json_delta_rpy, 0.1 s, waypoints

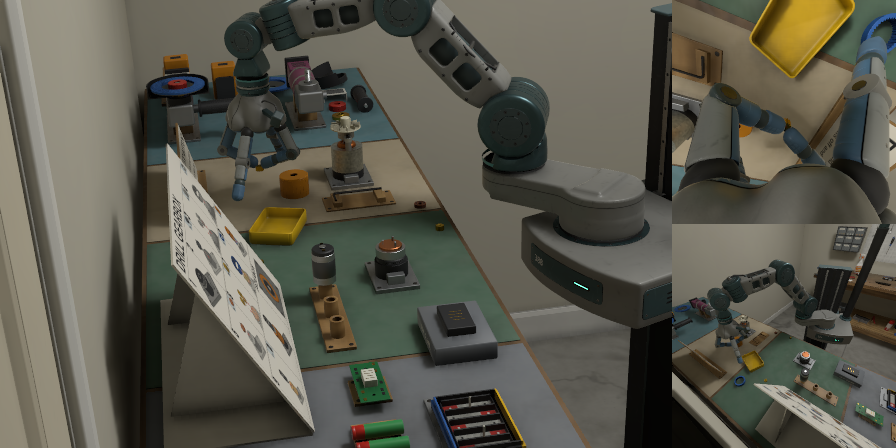R 471 -465 75, 0 -1 -100, 71 -71 1, 5, tips 0 -11 128, 113 0 148, 0 12 128, -114 0 147. Base. Camera 1201 1320 838, -40 -82 -41, -88 46 -6

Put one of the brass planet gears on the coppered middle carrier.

{"arm": {"position": {"x": -15.9, "y": 87.2, "z": 37.1}, "rotation": {"roll": 0.2, "pitch": 0.1, "yaw": 0.8}, "grip": 0.00, "thumb": {"thumb_x": 0.0, "thumb_y": 2.2, "thumb_z": -2.1}, "index": {"index_x": -4.1, "index_y": 0.0, "index_z": 2.7}, "middle": {"middle_x": 0.0, "middle_y": -3.1, "middle_z": -3.3}, "ring": {"ring_x": 1.7, "ring_y": 0.0, "ring_z": 1.4}}}
